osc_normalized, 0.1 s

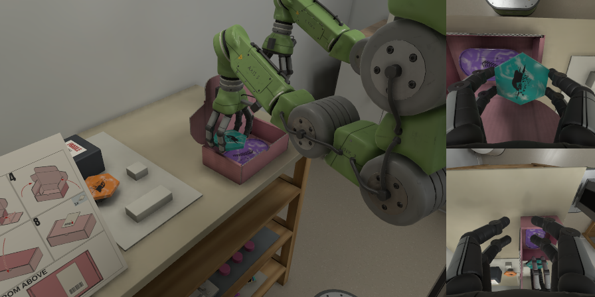R 567 -201 161, 1 24 -97, -100 0 -1, 34, tips 18 -25 146, 18 25 146, -18 25 147, -18 -25 146. L 501 69 102, 0 0 -100, 0 100 0, 81, tips 18 50 147, 18 -47 147, -18 -47 147, -18 50 146. Base. Camera -2 667 603, 54 -62 -57, -75 -67 1

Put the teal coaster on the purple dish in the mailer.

[0.000, -0.003, 0.000, 0.000, 0.000, 0.000, 0.46, 0.000, 0.000, 0.000, 0.000, 0.000, 0.000, 0.000, 0.000, 0.000, 0.000, 0.000, 0.000, -0.004, -0.029, 0.000, 0.000, 0.000, 0.000, -0.05, 0.000, 0.000, 0.000, 0.000, 0.000, 0.000, 0.000, 0.000, 0.000, 0.000, 0.000, 0.000, 0.000, 0.000, 0.000]
